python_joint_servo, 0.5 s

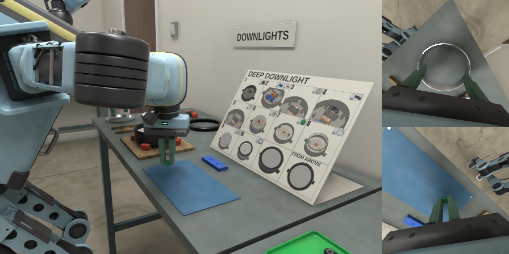R joints 129 73 -108 137 -95 81 6, 357 -303 48, 1 0 -100, -85 53 0, 13. L joints 142 83 -123 138 -96 81 10, 337 348 41, -1 0 -100, 70 71 0, 88. Torso joints 362. Base. Camera 142 -955 335, 38 88 -28, 92 -39 1
right.servo_j([2.255, 1.281, -1.883, 2.394, -1.665, 1.422, 0.099])
right.gripper.move(0.013)
left.servo_j([2.485, 1.445, -2.149, 2.408, -1.679, 1.408, 0.180])
left.gripper.move(0.088)
torso.move(0.362)
base.move(0.000, 0.000, 0.000)

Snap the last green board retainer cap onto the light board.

right.servo_j([2.338, 0.889, -1.795, 2.332, -1.489, 1.437, 0.168])
right.gripper.move(0.000)
